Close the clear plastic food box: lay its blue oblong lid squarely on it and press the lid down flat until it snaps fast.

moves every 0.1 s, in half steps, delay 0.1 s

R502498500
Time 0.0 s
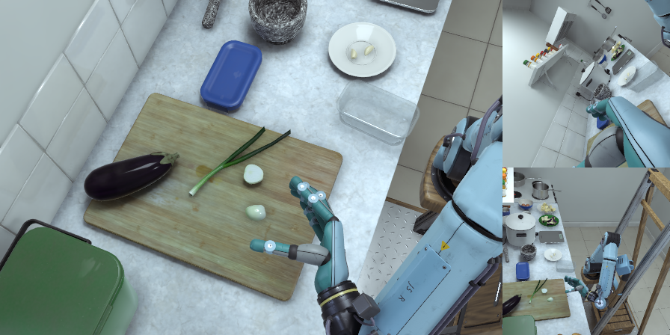C566 R499698320415496553552511585096t515488623i521606624m504606625r487607622l472604602e577641325

Rt500499499i500502499
Rt500492497i500509496m500505498r500503499
Rt498485492i500516491m500513492r500510495l499505497
Rt499480487i500522485m500519487r500514491l499511492
Rt500483487i500515488m500518486r500520485l498518484
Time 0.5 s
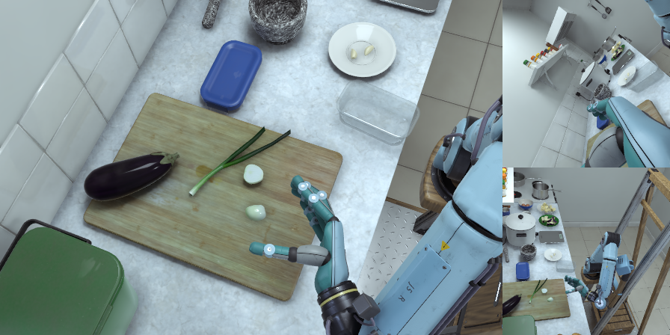C566 R499698320415496553552511585096t515484622i521608623m504609624r487608621l472604602e577641325

Rt499490490i500511489r500514488l499514487
Rt501496495m500506495r500510492
Rl499505494
Ri500499501m500500501r501500500l500501499
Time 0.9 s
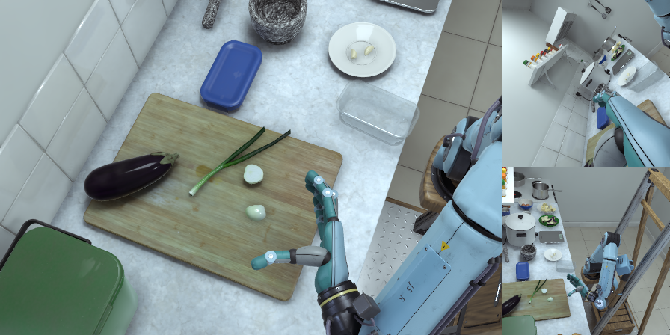C566 R499698320415496553552511585096t514464607i521628609m504629610r487628607l470622587e577641325

R500500504496506498500t500503504i500494505m500496504r500495504l502495505
R499502512490514493500t500507506i500491507m500492506r500492507l502492509
R495502524481528489500t500510508i500492507m500490508r500490508l501495506
R492504534473542487500t500510507i500495504m500494504r500495504l501497503
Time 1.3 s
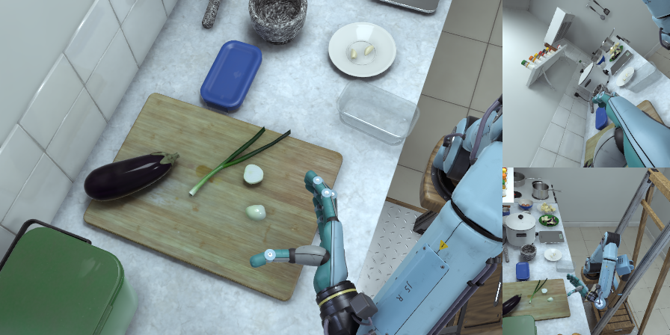C566 R499698321416497554553512584096t515466609i521626610m504628611r488628607l471621588e576641325

R488506541465552486500i500495504m500495504r500495504l501497503
R486508547461556486500t500499500i500497501m500499500r500497502
R483508549458556490500t500501500i500494503m500497501
R483508551458556492500t500496497i500499500m500499501
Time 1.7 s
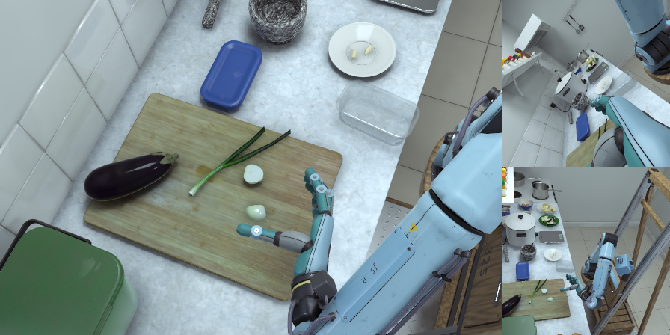C566 R498700328434516574575520563096t515476617i521618617m504619618r488619615l472615594e572642325

R481508553458558498500t500501500
R481508555458558502500t500503501i501500500m501500500
R481508559458558506500t500511505i500496502m500498500
R481510559460558508500t500501501i500502499m500499500
